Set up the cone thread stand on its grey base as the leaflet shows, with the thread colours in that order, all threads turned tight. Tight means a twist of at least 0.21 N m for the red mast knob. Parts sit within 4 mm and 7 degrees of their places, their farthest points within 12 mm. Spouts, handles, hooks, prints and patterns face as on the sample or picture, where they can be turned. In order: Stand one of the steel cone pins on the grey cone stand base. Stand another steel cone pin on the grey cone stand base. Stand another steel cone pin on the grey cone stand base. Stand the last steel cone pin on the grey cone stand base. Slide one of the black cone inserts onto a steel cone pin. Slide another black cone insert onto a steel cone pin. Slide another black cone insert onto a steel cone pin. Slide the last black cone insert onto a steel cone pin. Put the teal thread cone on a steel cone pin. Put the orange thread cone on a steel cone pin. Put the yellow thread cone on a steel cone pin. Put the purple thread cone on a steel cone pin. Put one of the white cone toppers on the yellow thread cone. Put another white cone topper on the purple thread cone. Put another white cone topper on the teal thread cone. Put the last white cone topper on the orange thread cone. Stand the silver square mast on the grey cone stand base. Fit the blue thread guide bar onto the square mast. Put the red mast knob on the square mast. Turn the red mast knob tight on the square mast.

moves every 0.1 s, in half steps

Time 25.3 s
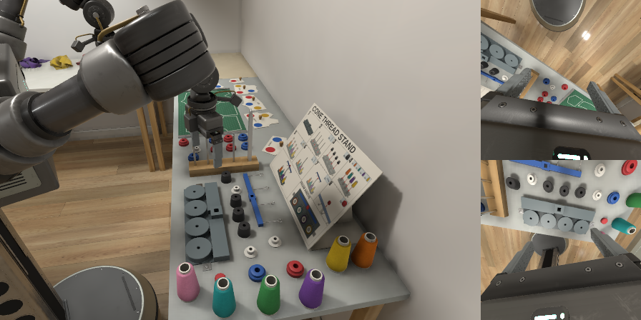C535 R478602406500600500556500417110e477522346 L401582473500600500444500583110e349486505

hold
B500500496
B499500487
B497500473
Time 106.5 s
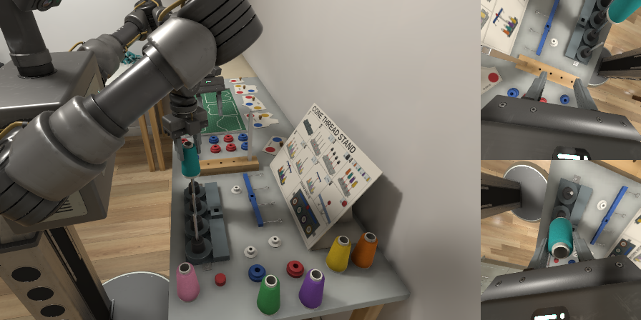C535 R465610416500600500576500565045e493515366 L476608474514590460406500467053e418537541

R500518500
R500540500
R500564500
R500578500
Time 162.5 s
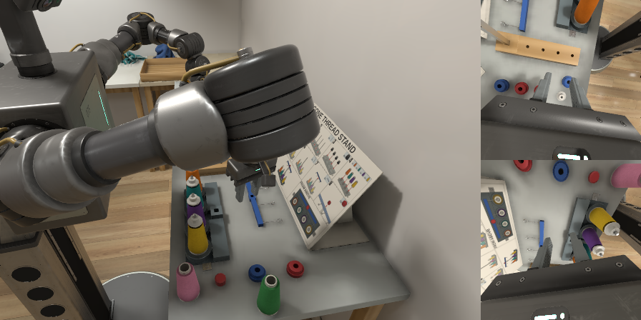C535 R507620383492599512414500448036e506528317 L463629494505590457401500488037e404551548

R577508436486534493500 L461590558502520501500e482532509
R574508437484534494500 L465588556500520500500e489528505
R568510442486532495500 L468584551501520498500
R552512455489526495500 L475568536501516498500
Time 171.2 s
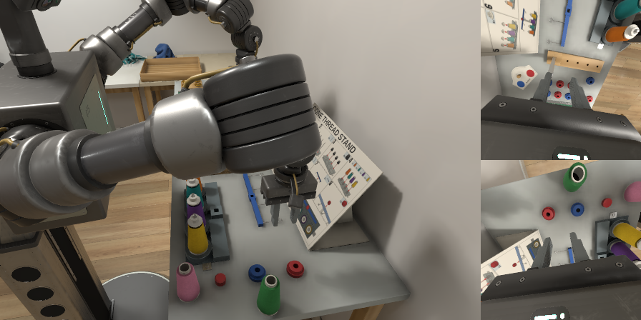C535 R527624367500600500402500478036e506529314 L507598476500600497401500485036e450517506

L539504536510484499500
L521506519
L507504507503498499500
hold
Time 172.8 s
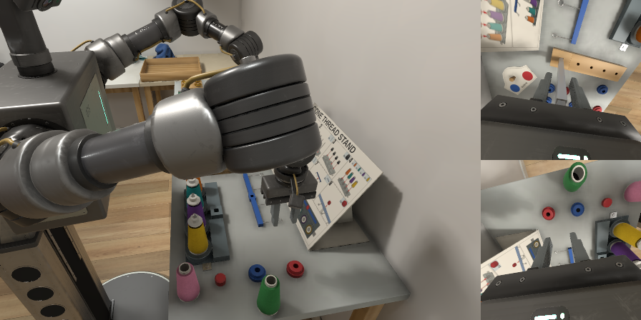C535 R527624367500600500402500478036e506529314 L510624480500600500402500481036e459532506

hold
L500498500500500500464
hold
hold
hold
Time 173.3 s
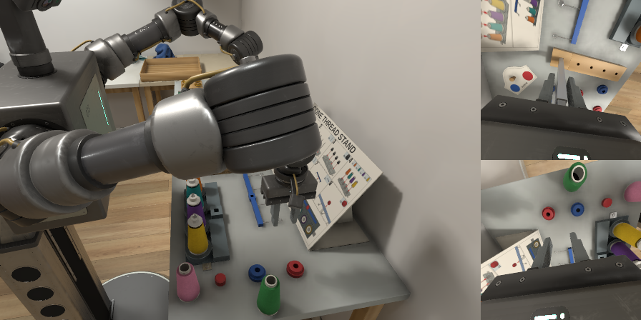C535 R527624367500600500402500478036e506529314 L510624480500600500402500481017e459532506

L500500500
hold
L500498500
L500486500
L500470500
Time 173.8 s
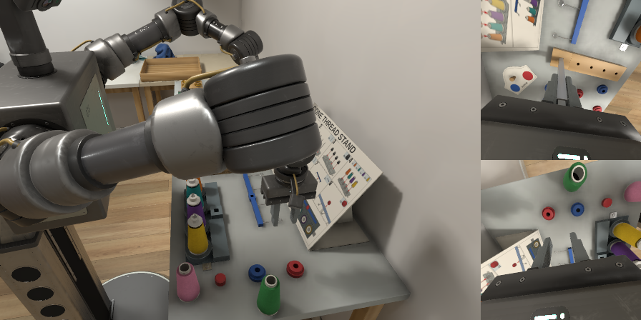C535 R527624367500600500402500478036e506529314 L510623480500600500402500481014e458532506

L500452500
L498438496
L488440478
L481448453
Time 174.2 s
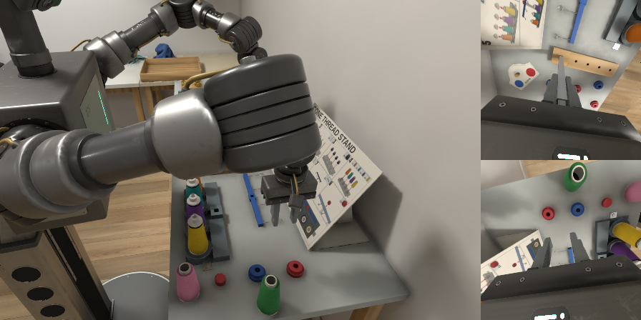C535 R527624367500600500402500478036e506529314 L510612478500600500402500481014e456525505

L470464427
L463478408
L459490400e511482462
L458496397
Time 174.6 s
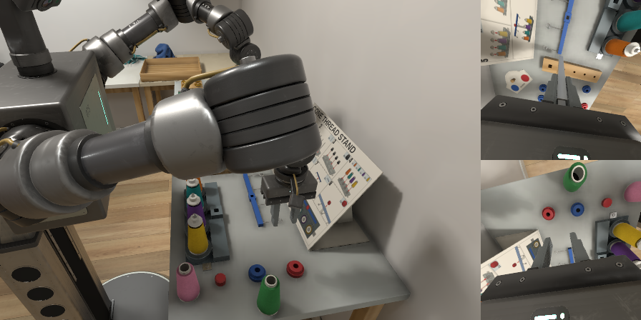C535 R527624367500600500402500478036e506529314 L503607461500600500402501481014e457521499

L458500397
L458504397
L459508400
L459510400
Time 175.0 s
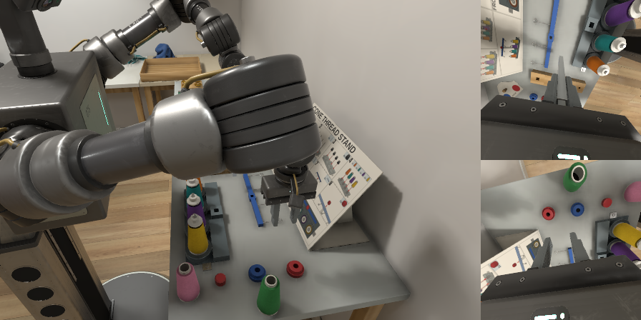C535 R527624367500600500402500478036e506529314 L495608441500600500402500481014e461520489

L460510398
L460512398
L459516403
L463518412
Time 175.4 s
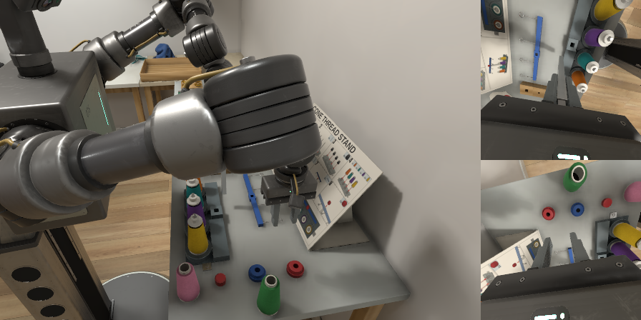C535 R527624367500600500402500478036e506529314 L487610420500600500402500481014e467521475

L470518429500502500500
L482516452
L491510474
Le499498490
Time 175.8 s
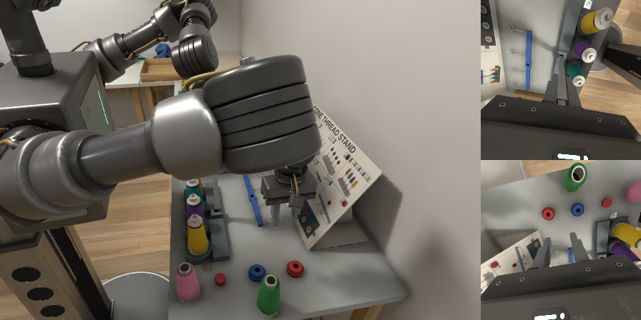C535 R527624367500600500402500478036e506529314 L483614409500600501402500482014e470523465

hold
hold
hold
hold
L500504500
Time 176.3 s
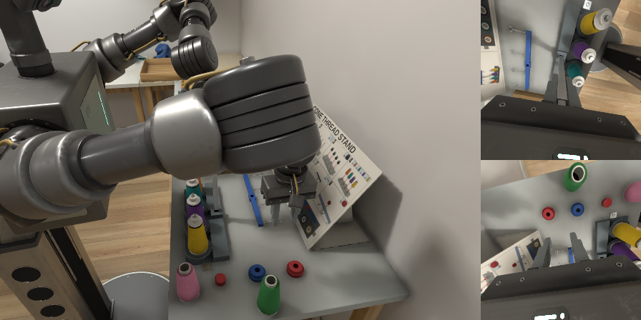C535 R527624367500600500402500478036e506529314 L483614409500600500402500482014e469523465

L500508500
L498514499
L498518499
L500522500
